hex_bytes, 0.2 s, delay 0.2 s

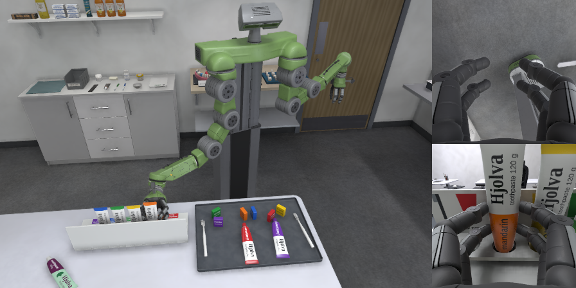R -262 906 836, 9 0 -100, -100 -1 -9, 36, tips 18 -26 146, 18 26 146, -18 24 146, -18 -25 146. L 743 818 1751, 0 100 0, -10 0 -99, 40, tips 18 28 147, 18 -28 147, -18 -28 146, -18 28 147. Base. Camera 1005, -1 55 84, 100 1 0

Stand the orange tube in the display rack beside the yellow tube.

7D18017FE800800800D52800800800800800800800800800800800800800800800800800800AEC800800800800800800800800800800800800800800800
